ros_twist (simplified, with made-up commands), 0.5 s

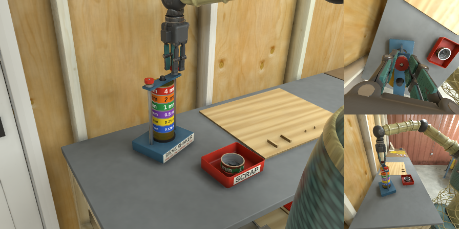R 909 -86 306, 0 0 -100, -97 -23 0, 28. Camera -89 432 718, 78 -40 -48, -46 -89 0

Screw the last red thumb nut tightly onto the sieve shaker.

twist: {linear: {x: -0.001, y: 0.001, z: 0.000}, angular: {x: -0.01, y: -0.01, z: -2.08}}
gripper: {position: 0.022}
